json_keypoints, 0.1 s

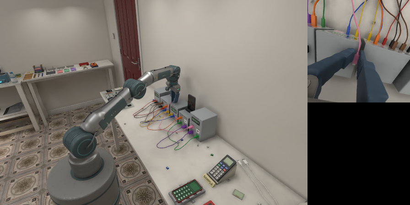R 756 228 128, 0 0 -100, 5 100 0, 11. Base. Camera 43 -778 776, 41 78 -47, 87 -49 -5
{"arm": {"points": [755.3, 228.3, 248.3, 754.9, 212.5, 128.4, 756.5, 243.8, 128.3]}, "base": [0.0, 0.0, 0.000]}

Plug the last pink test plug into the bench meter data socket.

{"arm": {"points": [743.9, 229.8, 259.7, 743.8, 216.3, 139.7, 745.2, 243.1, 139.7]}, "base": [0.2, 0.0, 0.000]}
